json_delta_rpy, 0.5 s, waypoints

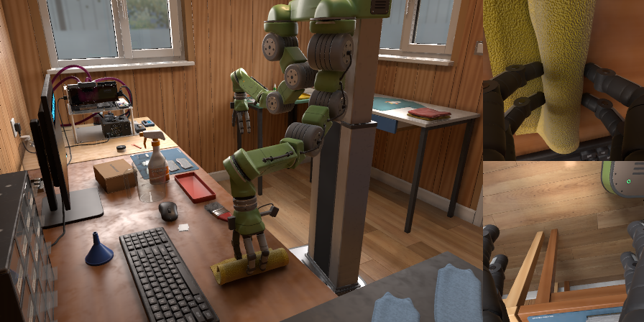R 173 -473 114, 0 0 -100, 0 100 0, 126, tips 18 -74 147, 18 74 147, -18 74 147, -18 -74 147. L 448 496 30, -2 20 -98, -11 97 20, 37, tips 18 27 146, 18 -27 146, -18 -27 146, -18 27 146. Base. Camera 688 1209 597, -27 -89 -35, -95 30 -2

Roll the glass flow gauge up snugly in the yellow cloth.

{"right": {"position": {"x": -0.1, "y": -0.6, "z": -0.3}}, "left": {"position": {"x": 0.9, "y": -9.6, "z": -1.2}, "rotation": {"roll": 13.3, "pitch": 1.5, "yaw": 0.2}, "grip": 0.19, "thumb": {"thumb_x": 0.0, "thumb_y": 1.0, "thumb_z": 0.0}, "index": {"index_x": 0.0, "index_y": 1.0, "index_z": 0.0}, "middle": {"middle_x": 0.0, "middle_y": 1.0, "middle_z": 0.0}, "ring": {"ring_x": 0.0, "ring_y": -1.0, "ring_z": 0.0}}, "base": {"forward": -0.2, "left": 0.2, "turn_left": 0.0}}
